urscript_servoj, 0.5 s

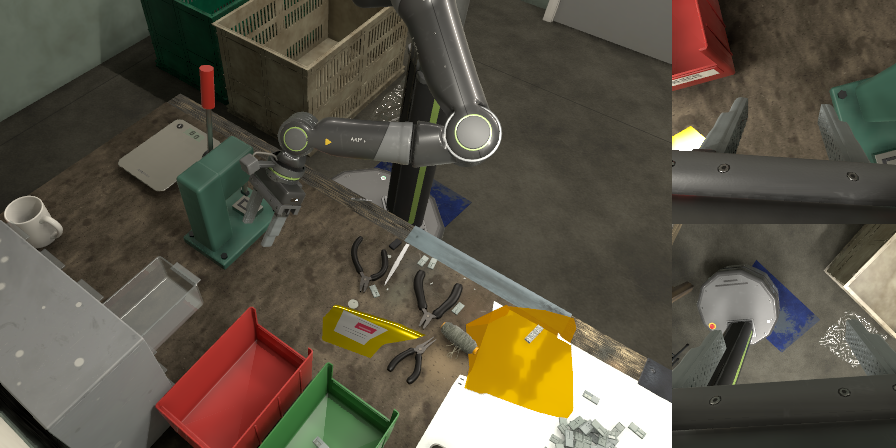R joints -10 145 140 124 -43 38, 312 -318 450, 0 0 -100, 0 -100 0, 110. L joints -21 56 118 24 -68 49, 374 519 186, 45 31 -84, 44 -89 -10, 64. Torso joints 830. Camera 335 1152 1004, -11 -60 -79, -99 14 2
servoj([-0.1742, 2.5243, 2.4501, 2.1692, -0.7532, 0.6584]) # right
rq_move(0) # right
servoj([-0.3597, 0.9705, 2.0586, 0.4152, -1.1831, 0.8493]) # left
rq_move(107) # left
set_torso([0.830])

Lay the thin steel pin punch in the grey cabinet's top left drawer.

servoj([-0.1754, 2.5255, 2.4493, 2.1705, -0.7522, 0.6571]) # right
servoj([-0.5333, 0.7499, 2.1869, 0.3797, -1.2114, 0.5059]) # left
rq_move(126) # left
